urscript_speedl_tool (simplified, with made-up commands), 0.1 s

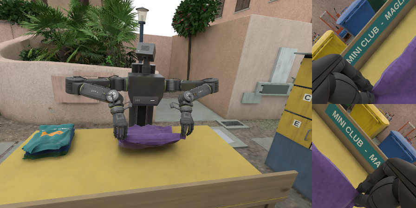R -127 397 637, 6 99 -12, 43 -14 -89, 0, tips 12 34 104, 19 43 106, 2 41 105, -11 38 102, -23 40 92. L 171 397 702, 0 99 -14, 3 14 99, 0, tips 13 -30 105, 19 -42 105, 7 -42 106, -11 -38 102, -23 -40 92. Base. Camera 1329, 2 32 95, 100 -7 0

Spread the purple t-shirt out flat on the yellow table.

right: speedl(in_tool([-0.017, 0.072, 0.121, 0.10, 0.00, 0.07]), a=5)
right: rq_move(255)
right: set_thumb([0.000, 0.000, 0.000])
right: set_index([0.000, 0.000, 0.000])
right: set_middle([0.000, 0.000, 0.000])
right: set_ring([0.000, 0.000, 0.000])
right: set_little([0.000, 0.000, 0.000])
left: speedl(in_tool([-0.018, -0.072, 0.122, -0.13, 0.00, -0.06]), a=5)
left: rq_move(255)
left: set_thumb([0.000, 0.000, 0.000])
left: set_index([0.000, 0.000, 0.000])
left: set_middle([0.000, 0.000, 0.000])
left: set_ring([0.000, 0.000, 0.000])
left: set_little([0.000, 0.000, 0.000])
set_base([0.000, 0.000, 0.00])
